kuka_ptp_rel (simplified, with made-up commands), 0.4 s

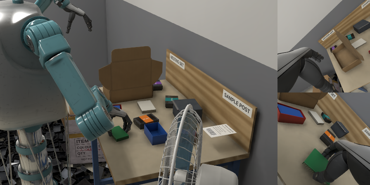R joints 13 46 -62 125 -7 -75 76, 322 -187 23, 0 0 -100, 100 -7 0, 53, tips 15 12 124, 21 80 125, 4 80 125. L joints 52 60 -19 137 69 -104 46, 383 273 373, 0 0 -100, -99 14 0, 96, tips 15 12 123, 21 -106 124, 4 -106 125. Torso joints 420. Base. Camera -270 -1186 713, 53 75 -40, 82 -58 0

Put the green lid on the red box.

R: PTP_REL {A1 7.85, A2 0.16, A3 -0.52, A4 6.54, A5 9.26, A6 -4.33, A7 -8.17}
R: GRIP(38.4)
L: PTP_REL {A1 0.07, A2 0.00, A3 0.03, A4 -0.04, A5 0.07, A6 -0.04, A7 -0.02}
